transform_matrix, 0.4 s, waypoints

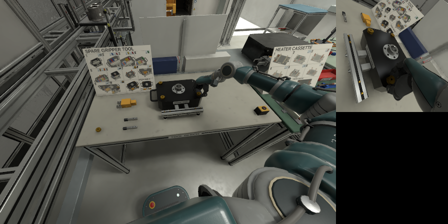R 553 -350 954, 0 2 -100, 86 51 1, 17, tips 11 25 124, 18 68 125, 7 45 70, -10 42 62, -22 40 56. Base. Head -17 52. Camera 125 -27 1421, 59 -18 -79, -29 -96 0
matrix: -0.512 0.859 0.000 0.553 0.859 0.512 0.024 -0.350 0.021 0.012 -1.000 0.954; gripper: 0.017; thumb: 0.011 0.025 0.124; index: 0.018 0.068 0.125; middle: 0.007 0.045 0.070; ring: -0.010 0.042 0.062; little: -0.022 0.040 0.056
base: 0.000 0.000 0.000
head: -0.295 0.908

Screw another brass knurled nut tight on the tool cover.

matrix: -0.512 0.859 0.000 0.553 0.859 0.512 0.024 -0.350 0.021 0.013 -1.000 0.954; gripper: 0.000; thumb: 0.002 0.038 0.124; index: 0.028 0.056 0.125; ring: -0.010 0.042 0.063; little: -0.021 0.040 0.055
